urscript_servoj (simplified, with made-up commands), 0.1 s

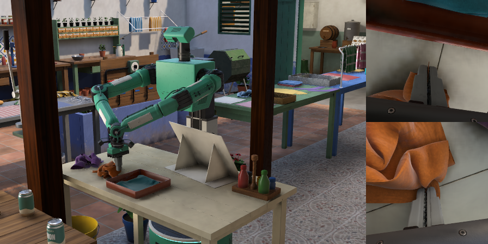R joints 77 18 -107 82 -100 68 82, 597 -48 13, 0 0 -100, -25 -97 0, 2. L joints 85 14 -114 59 99 -67 -47, 720 106 60, -1 1 -100, 100 -3 -1, 2. Torso joints 701. Base. Camera 2294 1908 887, -74 -63 -24, -65 76 -1
right: servoj([1.3410, 0.3153, -1.8656, 1.4257, -1.7501, 1.1790, 1.4271])
right: rq_move(250)
left: servoj([1.4818, 0.2399, -1.9858, 1.0311, 1.7193, -1.1624, -0.8233])
left: rq_move(250)
set_torso([0.701])
set_base([0.000, 0.000, 0.0000])

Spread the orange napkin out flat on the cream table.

right: servoj([1.3376, 0.3168, -1.8673, 1.4243, -1.7507, 1.1766, 1.4247])
right: rq_move(255)
left: servoj([1.4815, 0.2392, -1.9855, 1.0294, 1.7198, -1.1631, -0.8244])
left: rq_move(255)
